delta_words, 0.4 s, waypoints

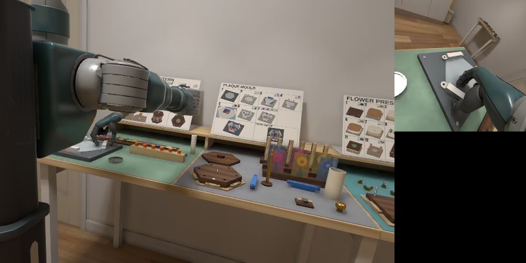R -382 298 985, -2 100 -1, -95 -2 -30, 40, tips 15 19 125, 24 74 126, 7 74 126, -10 41 65, -21 39 59. Base. Camera 334, 2 20 98, 99 -10 0

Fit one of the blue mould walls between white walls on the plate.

R up 52 close 1t500499500i500500500m500500500r500499501l500500500 B500500500
